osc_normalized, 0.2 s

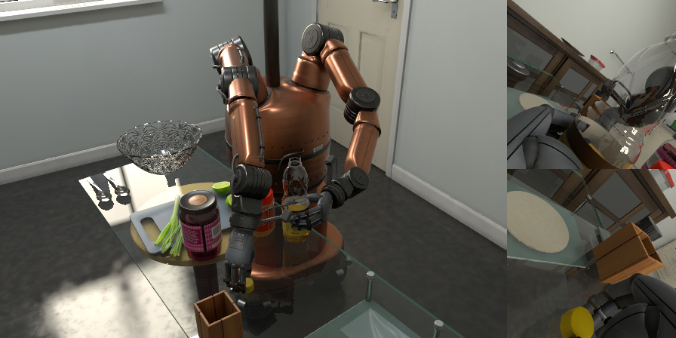R 670 -458 759, 0 -1 -100, 71 -71 1, 22, tips 13 22 104, 17 59 105, 4 55 106, -10 52 102. L 568 -278 825, -32 -95 0, -95 32 0, 54, tips 13 -10 105, 18 -82 106, 4 -72 106, -11 -74 103. Camera 1348 -743 1445, -79 37 -49, 45 89 -5

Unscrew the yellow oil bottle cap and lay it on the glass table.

[0.000, 0.003, -0.019, -0.002, -0.002, -0.004, 0.82, 0.000, 0.000, 0.000, 0.000, 0.000, 0.000, 0.000, 0.000, 0.000, 0.000, 0.000, 0.000, 0.000, -0.001, 0.000, 0.000, 0.000, 0.000, 0.01, 0.000, 0.000, 0.000, 0.000, 0.000, 0.000, 0.000, 0.000, 0.000, 0.000, 0.000, 0.000]
